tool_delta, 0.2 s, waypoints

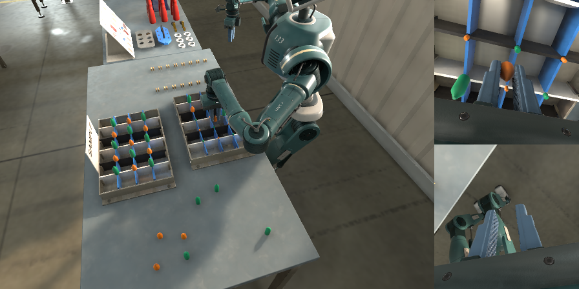R 76 726 1377, 0 100 0, 34 0 94, 24. L -9 801 829, 0 100 -1, -96 0 -29, 17. Base. Camera 898, 0 76 65, 100 0 0

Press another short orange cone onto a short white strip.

R500500500500500500500 L464508500500500500484 B500500500
